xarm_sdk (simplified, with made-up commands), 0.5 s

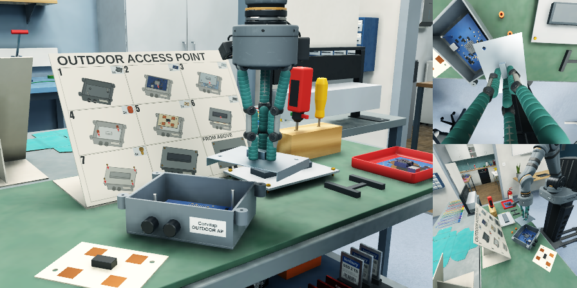R 447 207 130, 0 -1 -100, 70 -71 0, 17. Camera -75 696 314, 77 -59 -24, -60 -80 1
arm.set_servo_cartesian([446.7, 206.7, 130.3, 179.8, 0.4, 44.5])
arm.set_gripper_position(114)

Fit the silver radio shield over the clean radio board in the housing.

arm.set_servo_cartesian([477.7, 295.2, 117.3, 180.2, -0.4, 62.7])
arm.set_gripper_position(63)
